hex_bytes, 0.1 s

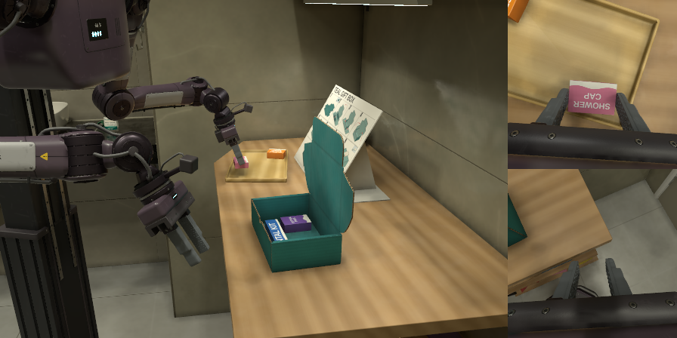R -111 418 726, 50 86 -13, -22 -1 -97, 36. L -60 495 1471, 32 95 5, 14 0 -99, 65. Base. Camera 556, -1 34 94, 100 3 0

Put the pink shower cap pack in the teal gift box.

8007FC7FF800800800ABE8268757D280381C80272B800800800
